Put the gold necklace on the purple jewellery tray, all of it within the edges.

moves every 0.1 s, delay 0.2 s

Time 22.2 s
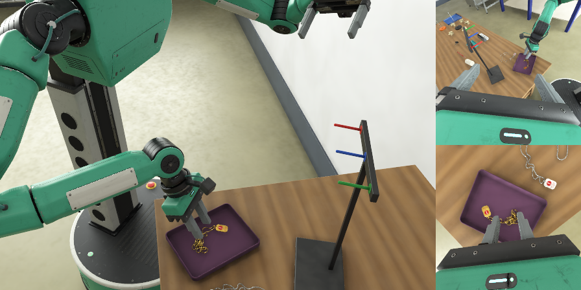C542 R492688387535593486461501408035e391637352 L561599450458550425427530561110e555632556

R495473503
R497486502
hold
hold
hold
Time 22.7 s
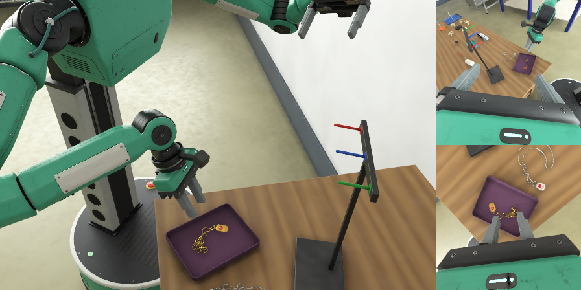C542 R490673388535593486462501408035e391631350 L561599450458550425427530561110e555632556

hold
hold
hold
hold
hold
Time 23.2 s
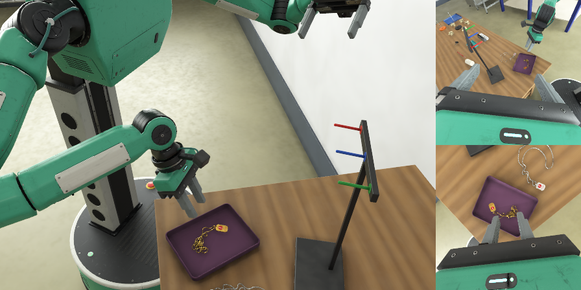C542 R490673388535593486462501408035e391632350 L561599450458550425427530561110e555632556

hold
hold
hold
hold
hold
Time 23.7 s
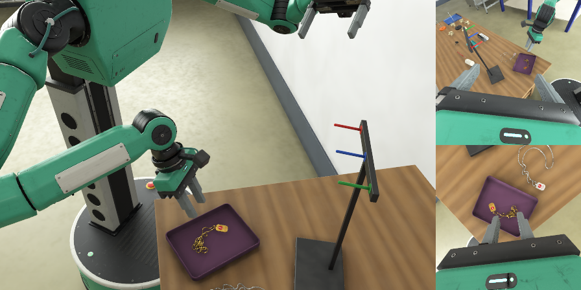C542 R490673388535593486462501408035e391632350 L561599450458550425427530561110e555632556

done
